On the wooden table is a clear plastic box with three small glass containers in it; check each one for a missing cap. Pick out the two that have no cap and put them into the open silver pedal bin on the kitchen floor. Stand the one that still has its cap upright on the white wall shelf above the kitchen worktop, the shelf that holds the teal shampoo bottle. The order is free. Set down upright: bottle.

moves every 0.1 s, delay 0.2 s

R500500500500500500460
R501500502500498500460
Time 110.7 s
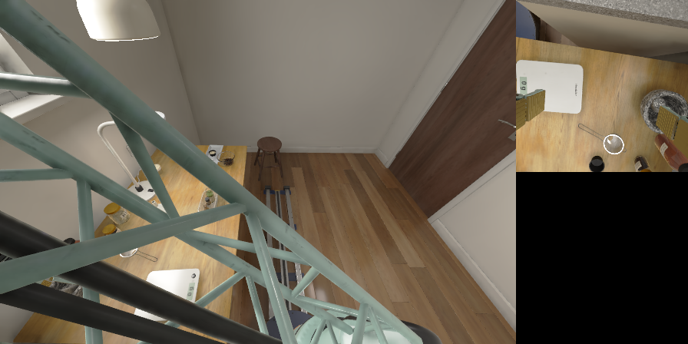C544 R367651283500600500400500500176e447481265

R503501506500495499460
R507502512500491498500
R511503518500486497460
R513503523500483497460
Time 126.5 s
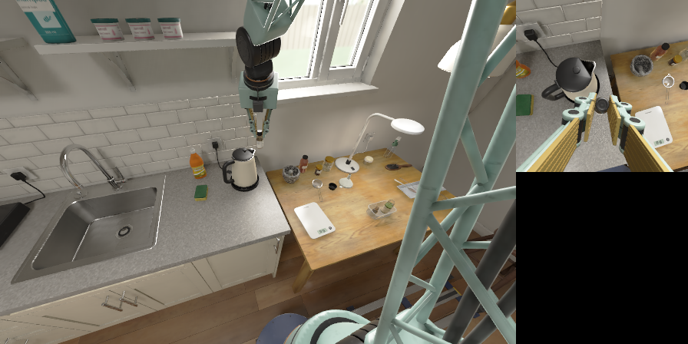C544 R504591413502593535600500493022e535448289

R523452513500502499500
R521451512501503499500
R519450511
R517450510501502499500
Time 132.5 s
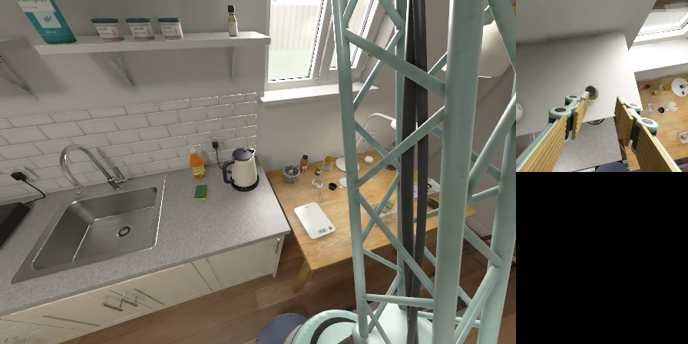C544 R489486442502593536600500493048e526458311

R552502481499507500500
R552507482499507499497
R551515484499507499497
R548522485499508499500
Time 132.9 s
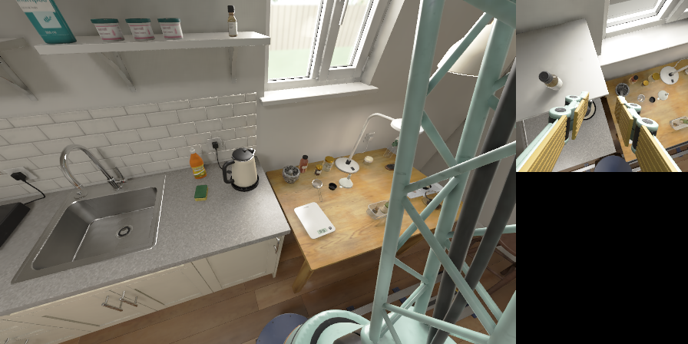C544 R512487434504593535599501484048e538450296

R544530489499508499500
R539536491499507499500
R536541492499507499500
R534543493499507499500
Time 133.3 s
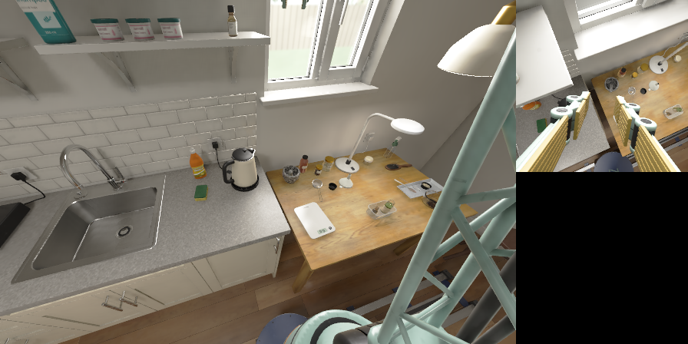C544 R532498428508594534596502473045e545446285

R533544494500507499500
R533544495500507499500
R534543494499507499500
R533544494499506499500
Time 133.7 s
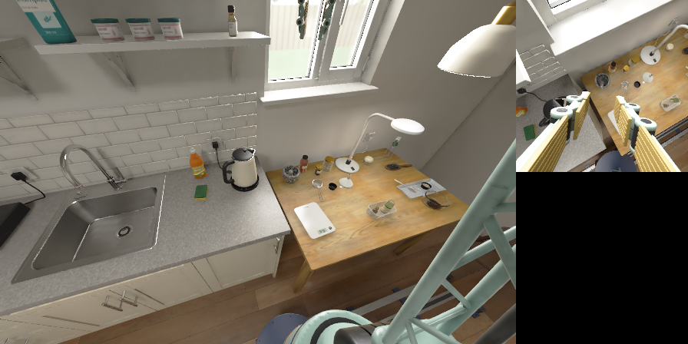C544 R547517425511594533593502464045e549445280

R533545494499506499500
R533543493500507499500
R533543494500507499500
R533544495499507499500
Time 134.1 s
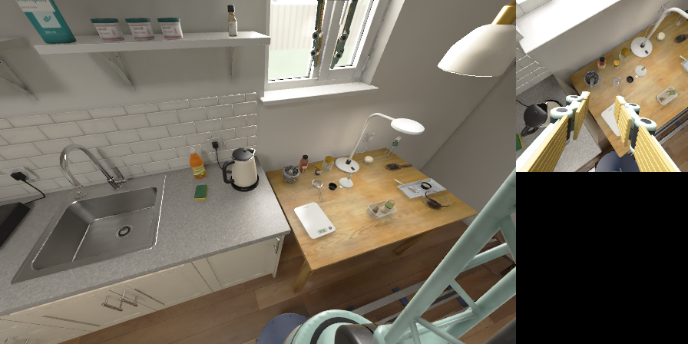C544 R562536423514594531589502455045e552444279

R533544495499507499500
R533544495500507499500
R533544494500507499500
R533543494500506499500
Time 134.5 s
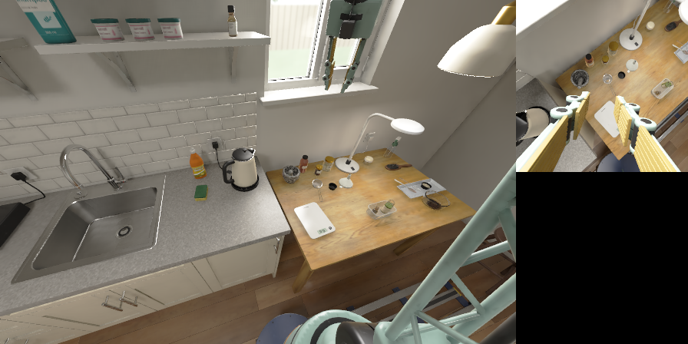C544 R576556420517594529584502446045e555445282

R534544495500506499500
R534544494499507499500
R533544494499507499500
R533544495500507499500
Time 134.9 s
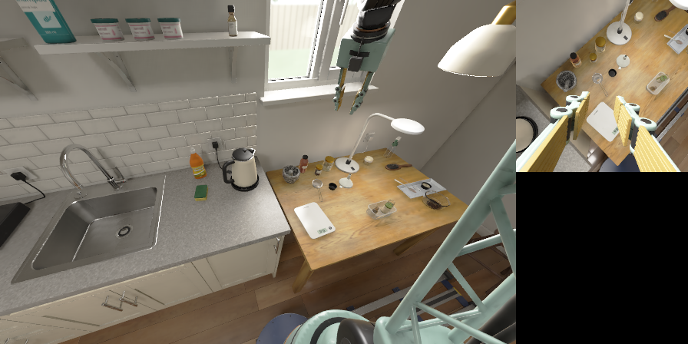C544 R591575417519594527579502438045e560447289

R533544494500507499500
R533543494500506499500
R534544495500506499500
R534544494500507499500
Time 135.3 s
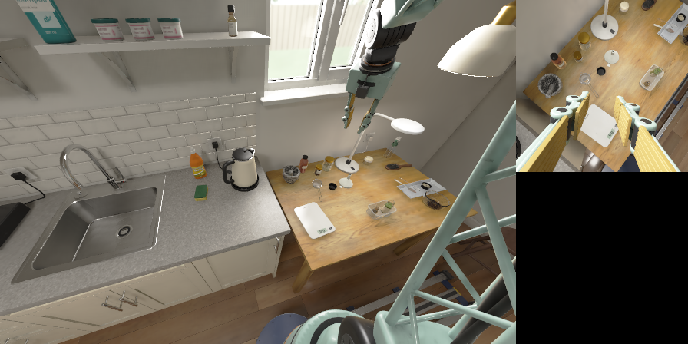C544 R605594414521595524572501431045e566451298

R533545495500507499500
R533545495500507499500
R534544495500507499500
R534544495500506499500
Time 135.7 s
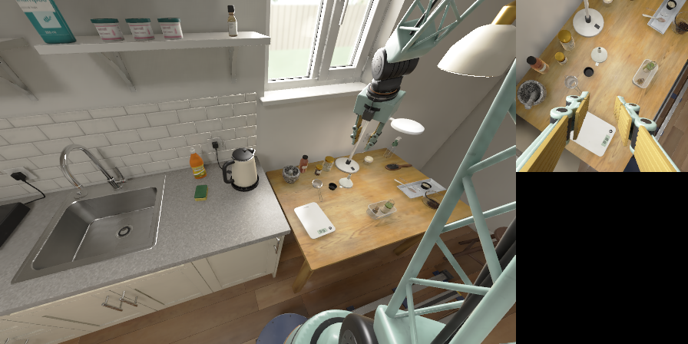C544 R620614411523595522565502424045e575457310

R534544495500506499500
R533544495500507499500
R534544495500507499500
R534544495500506499500
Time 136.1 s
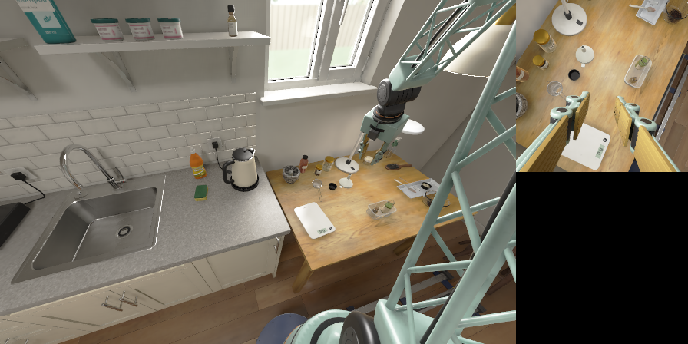C544 R635633409525595519557501418045e586465322

R534544495500506499500
R533544496500507499500
R533545496500507498500
R533545496500506498500
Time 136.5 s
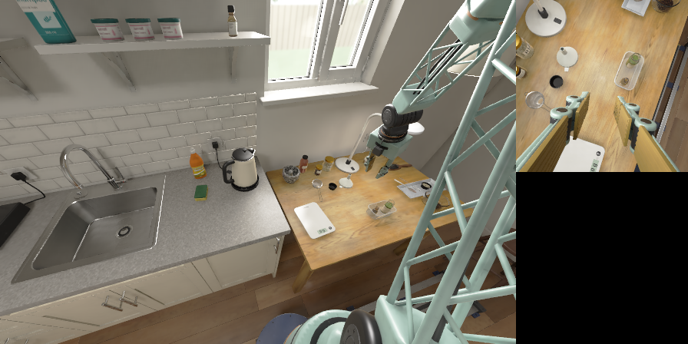C544 R649652406526595516549501413045e599477333

R532545496500506499500
R532546496500507499500
R532546496500507499500
R531546497500506499500
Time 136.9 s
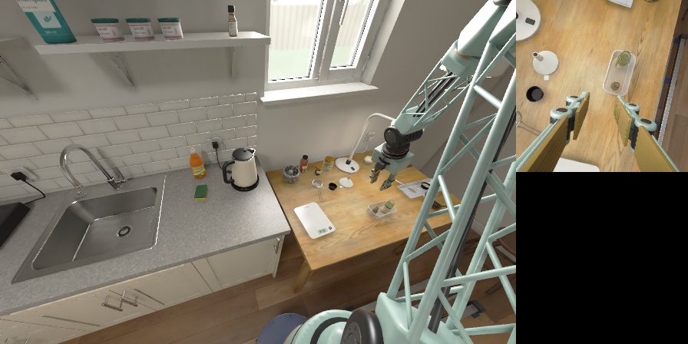C544 R663672403527595513540501408045e612491343

R530545498501506498500
R526541498501506498500
R519530499501504499500
R513518501500502499500
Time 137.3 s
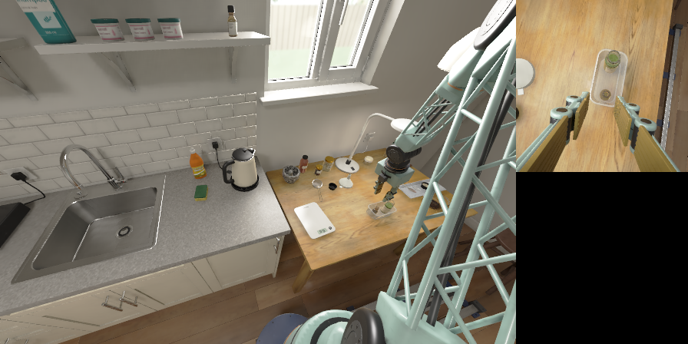C544 R675693400528595509531500405045e625507351

R507507502
R502501502
hold
hold
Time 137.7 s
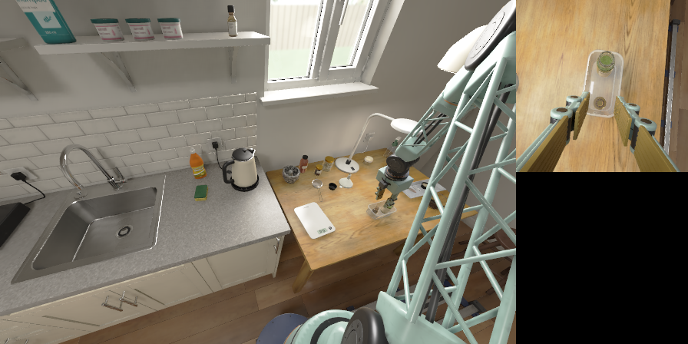C544 R680700400529595509528500404045e628511353

hold
R500507501
R500514501
R501524501
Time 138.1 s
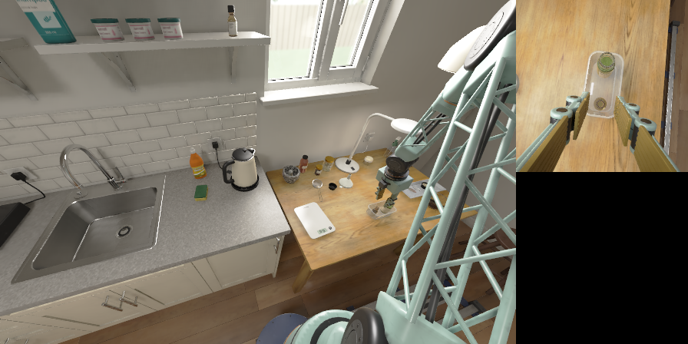C544 R680700401529595509529500404045e628512353

R501529501
R501529501501500499500
R500523501
R499517500
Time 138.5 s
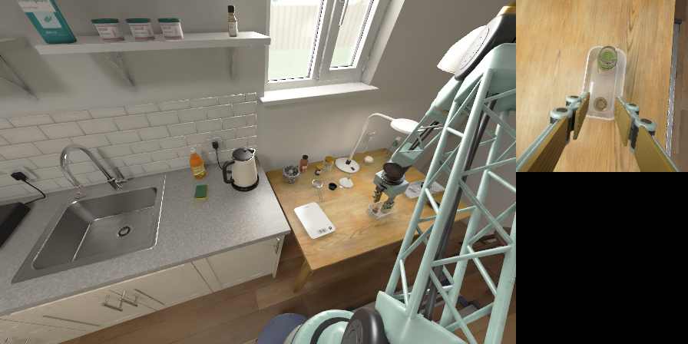C544 R680711401529595508528500404045e631521358

R500514500
R500508500
hold
hold
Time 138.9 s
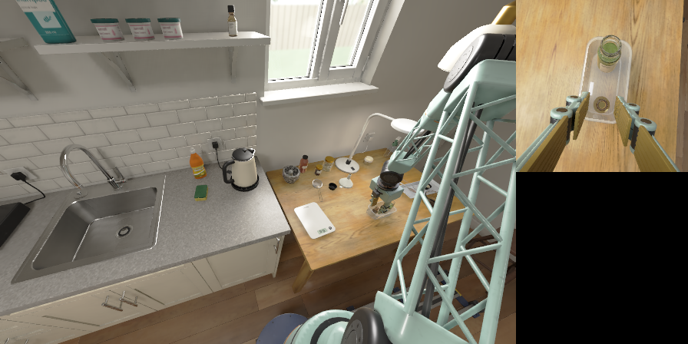C544 R680718401530595509528500404045e632526360

R500501501500500500490
R500501500500500500490
R500501500500500500490
R500501500500500500490
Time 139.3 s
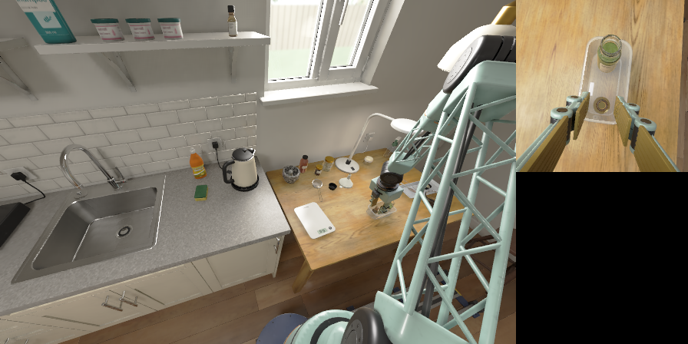C544 R680718401530595509528501404045e632526360

R500501500500500500466
R500500500
hold
hold
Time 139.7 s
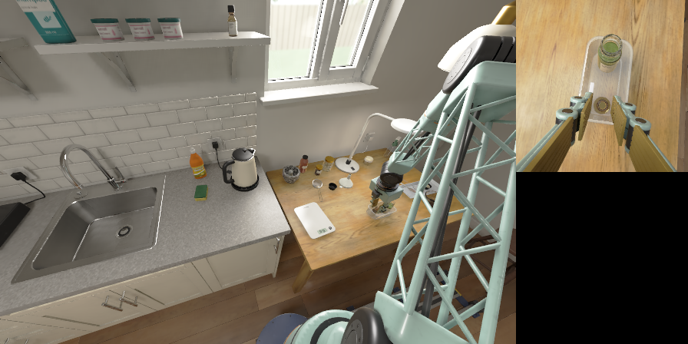C544 R680718401530595509528501404023e633526360

hold
hold
R500493500
R500484500
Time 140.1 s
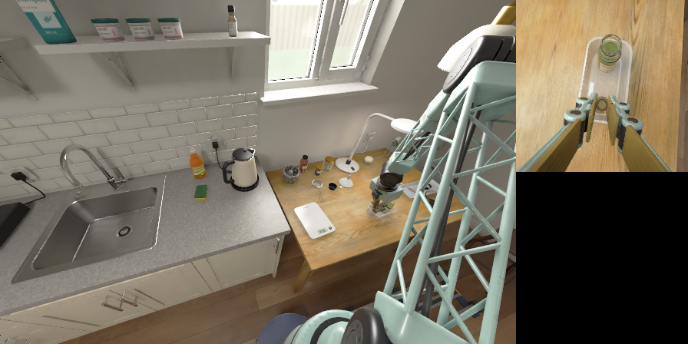C544 R680718401530595509528500404018e633526360

R500474500
R500469500
R499466499
R499465499
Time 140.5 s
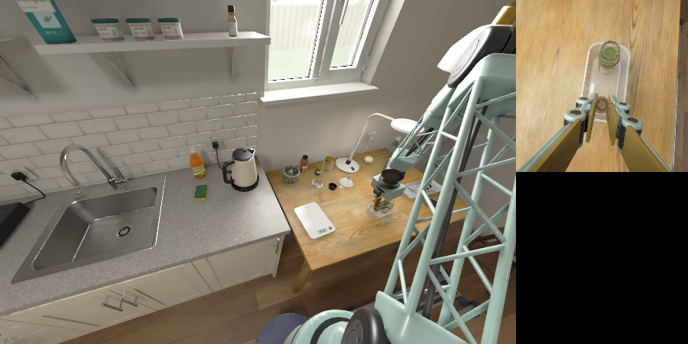C544 R680710401530595510529501404017e630518356

R499466500
R497467499
R490468499
R481471499499498501500
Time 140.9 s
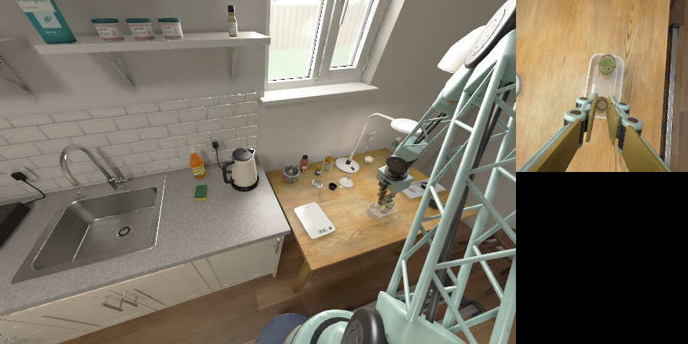C544 R680695401530595510529501404017e625506350

R467478499499496501500
R455484498499494501500
R448488498499493500500
R447491497499493501500
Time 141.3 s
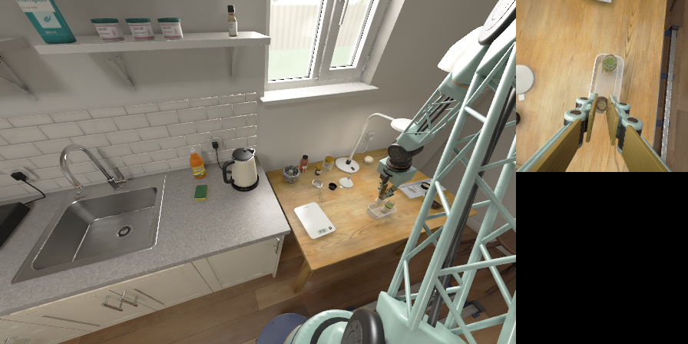C544 R669683401529595511532501405017e615496347

R446493496499494501500
R446493496499494502500
R446493496498493502500
R446493495498493502500
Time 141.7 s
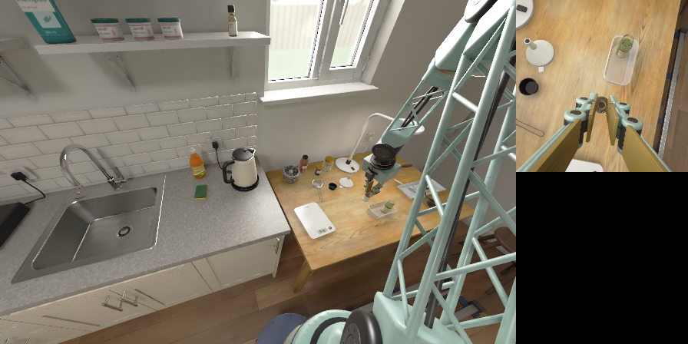C544 R646678400529595513542500409017e600488347

R446493496499494502500
R446494496499494502500
R446494496499493502500
R446493497499493502500
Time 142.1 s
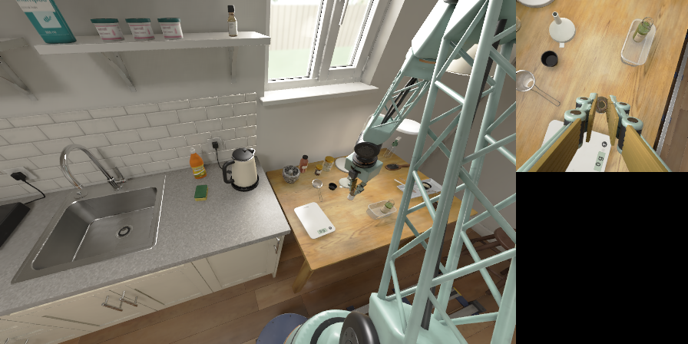C544 R623673399527595515550499414017e585482346

R447493496499493502500
R447493496499493502500
R447493497500493502500
R446493496499493502500
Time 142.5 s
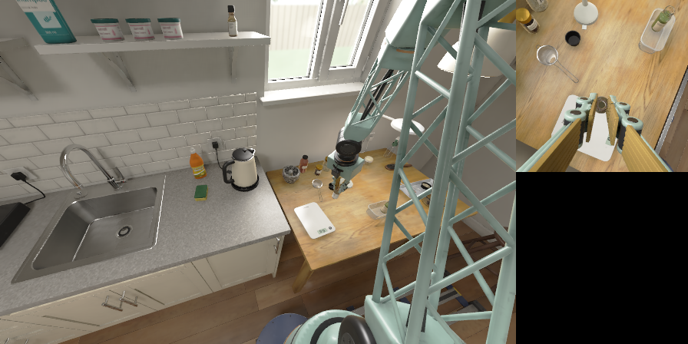C544 R601670398525595517559499419017e570478344

R448493497499493502500
R452494498499494502500
R463495498499496502500
R476498498499497502500
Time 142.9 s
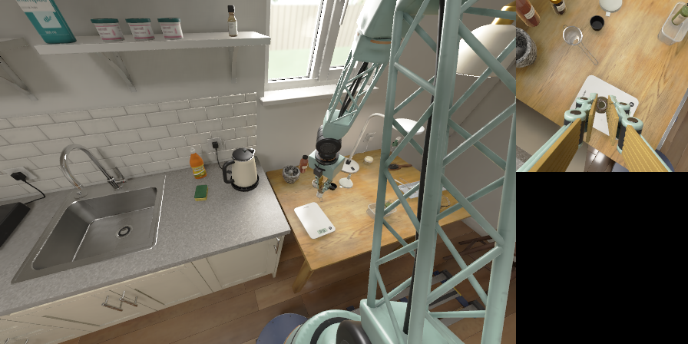C544 R578666397523596519567499425017e555474340

R489501499
R497501500500499502500
hold
hold
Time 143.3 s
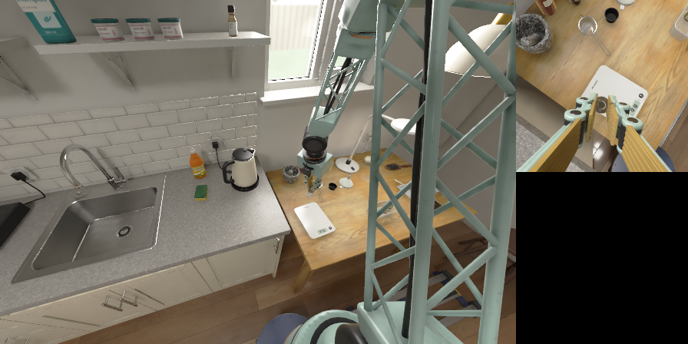C544 R569665397521596519569499428017e552473339

hold
B500501503
B499503507
B498506512
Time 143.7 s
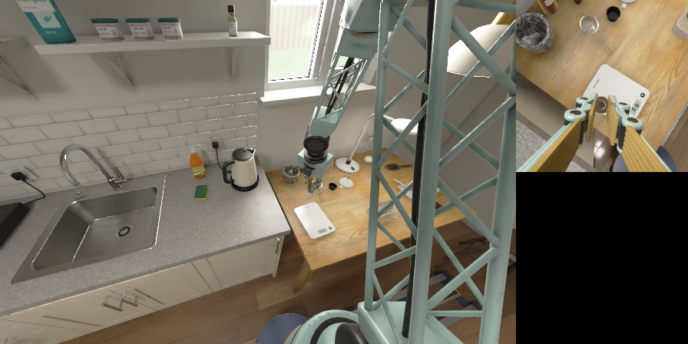C544 R569665397520596519569500428017e552473339

B498508518
B498510523
B497513528
R500500500 B496516533
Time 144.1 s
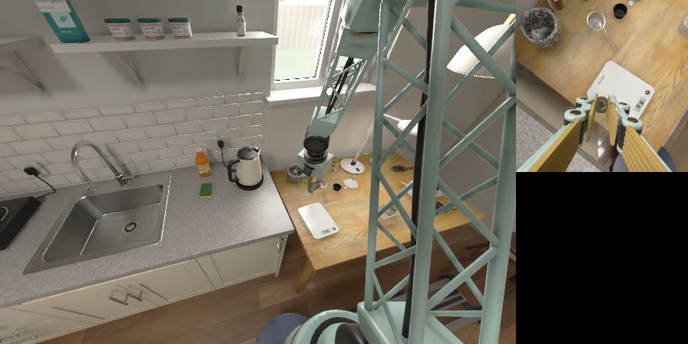C544 R569665397520596519569500428017e550473339

B496519538
B496522543
B496525547
B496529552
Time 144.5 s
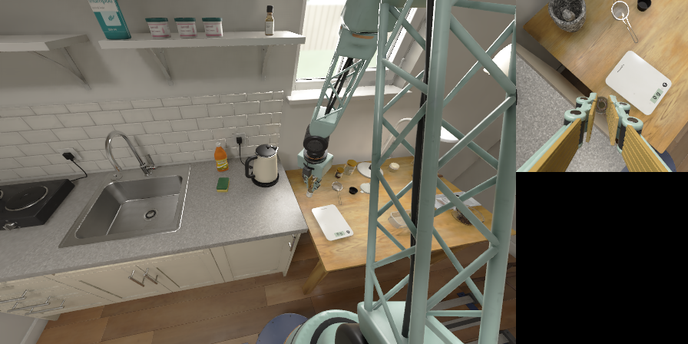C544 R569665397520596519569500428017e549473339

B497534556
B499538560
B501542563
B502545566
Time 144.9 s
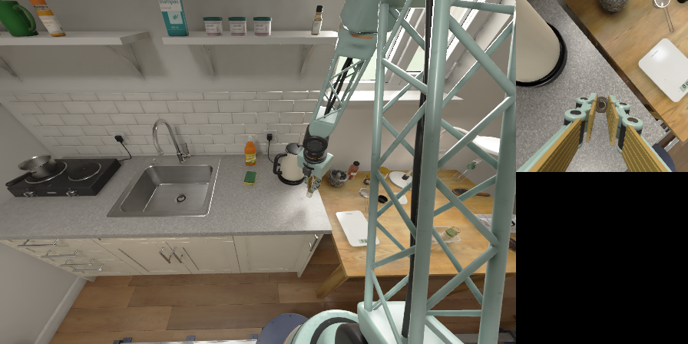C544 R569665397520596519569500428017e547473340

B504549569
B508552573
B512556576
B516559578
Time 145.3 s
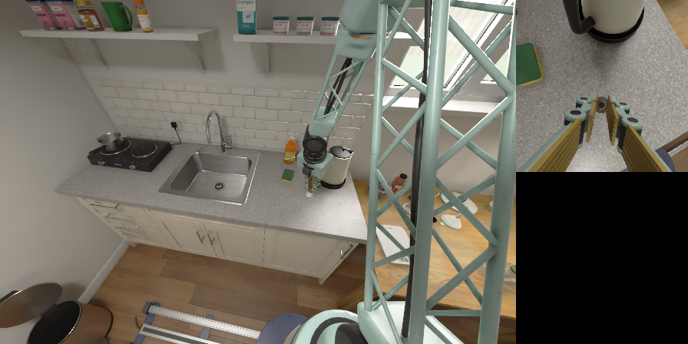C544 R569665397521596519569499428017e546473340

B520561580
B524562581
B530563583
B535562585
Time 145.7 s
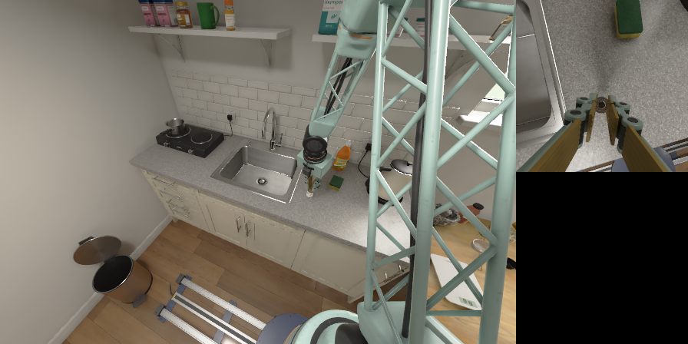C544 R569665397521596518569499428017e545473341

B539562586
B543559586
B548557587
B551553586
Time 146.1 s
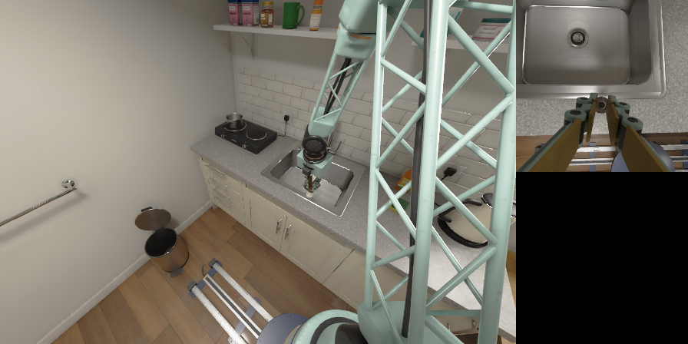C544 R569665397521596519569499428017e545473342

B554549586
B556545586
B557540584
B557535583
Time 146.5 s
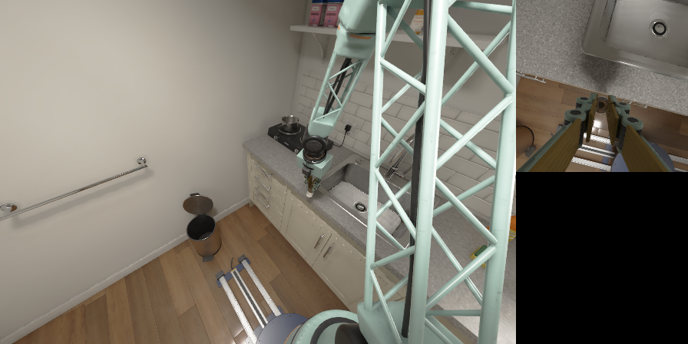C544 R569665397521596518569499428017e546473343

B556530581
B556525579
B554520577
B551516575
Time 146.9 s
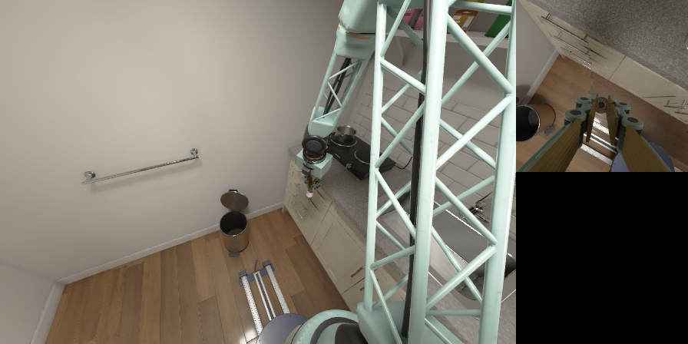C544 R569665397521596518569498428017e547473343

R500500499501500501500 B548512572
B545508569
B541505565
B537503562
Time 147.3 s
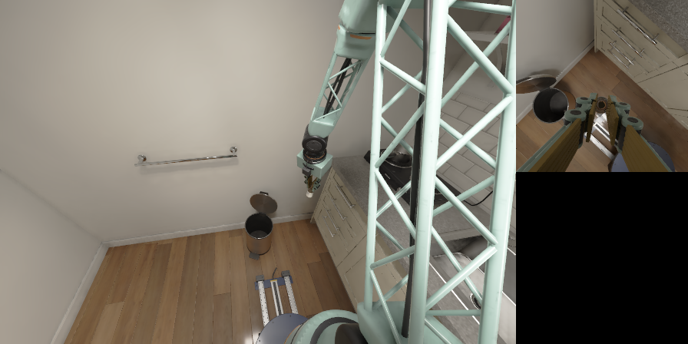C544 R569665397521596519569499428017e548473342

B533501558
B530499554
B526498549
B523498545
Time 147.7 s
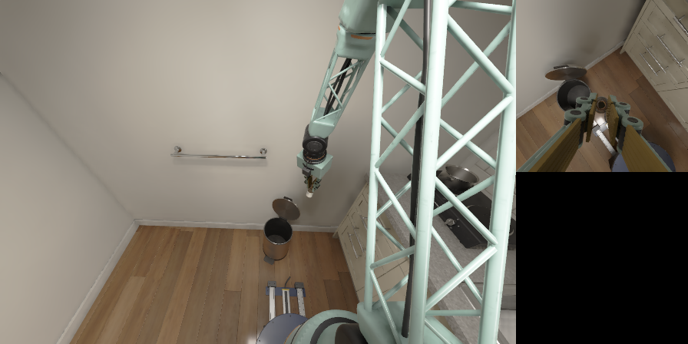C544 R569665397521596519569499428017e550473341

R500499500 B519498540
B516497536
B513497531
B511498526
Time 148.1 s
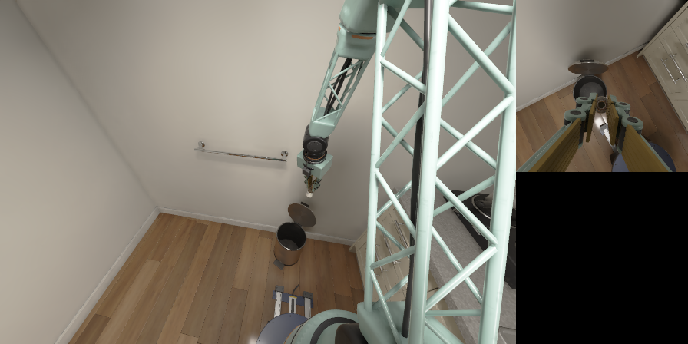C544 R569665397521596519569499428017e551473340

B508498521
B506498516
B504499510
B502499505
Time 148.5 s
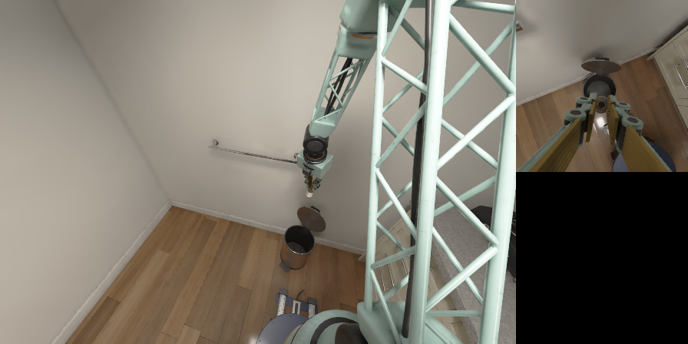C544 R569665397521596519569499428017e551473340

hold
hold
hold
hold
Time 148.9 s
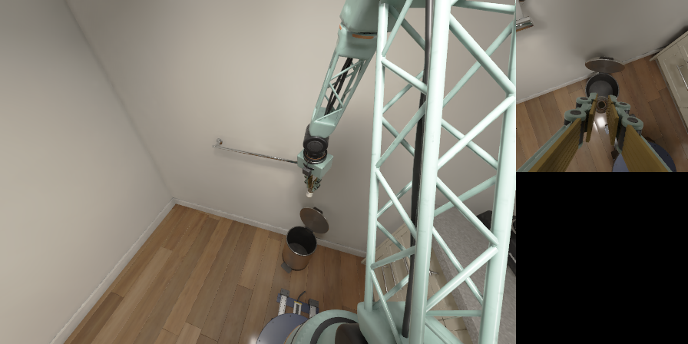C544 R569665397520596519569500428017e552473339

hold
R500505500e500505500
R500512500e500512500
R500520500e500519501
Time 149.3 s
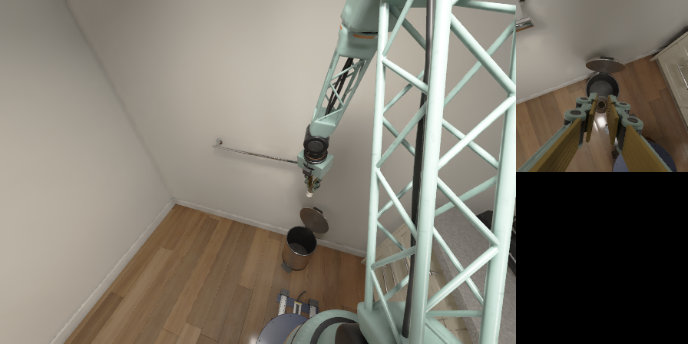C544 R569665397520596519569500428017e552473340

R500525500e500524504
R500524500e500523503
R500521500e500520500
R500519500e500520499
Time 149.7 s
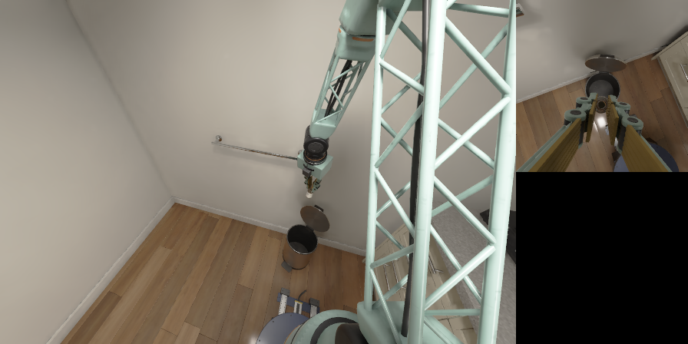C544 R569666397520596519569500428017e552474341

R500520500e500520499
R500521500e500521500
R500520500e500520499
R500517500e500518496
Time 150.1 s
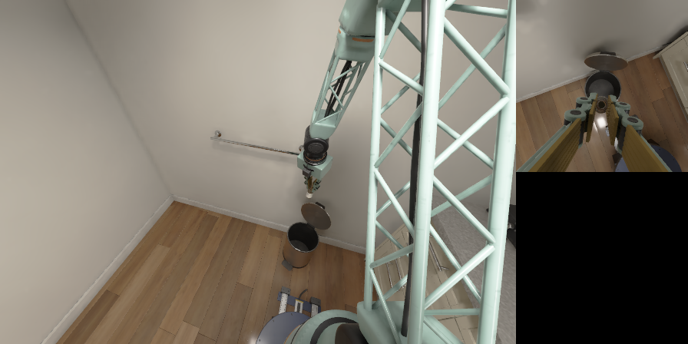C544 R569666397520596519569500428017e552474341

R500511500e500513494
hold
hold
hold
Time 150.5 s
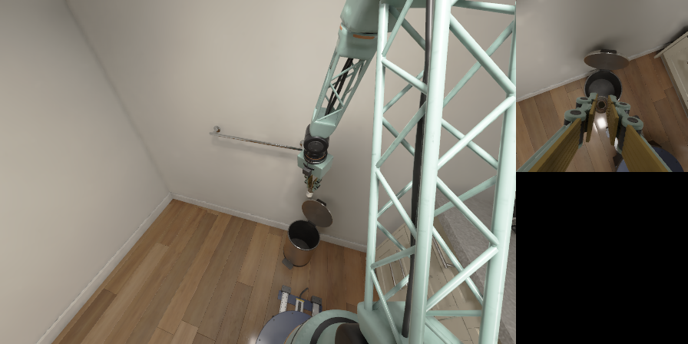C544 R569664397520596519569500428017e552473339

hold
hold
R503508502
R508517504
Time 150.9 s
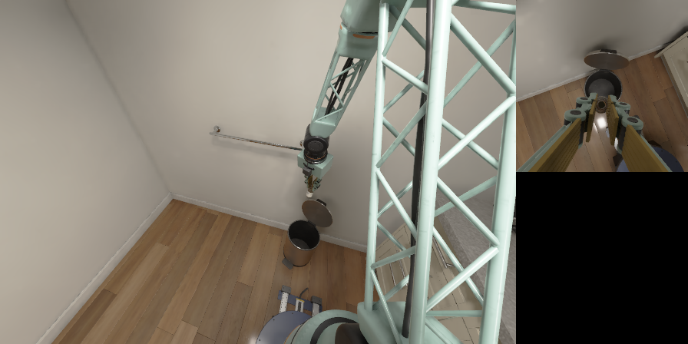C544 R569665397520596519569500428017e552473339

R513529508500501500500
R516535510501502500500
R519540513
R520542513501501499500
